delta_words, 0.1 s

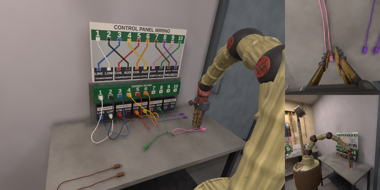R 409 572 909, 5 100 2, -36 0 93, 19. Base. Camera 612, 3 40 92, 100 -8 0

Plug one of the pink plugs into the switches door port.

R right 1 down 6 tipleft 2 B500500500
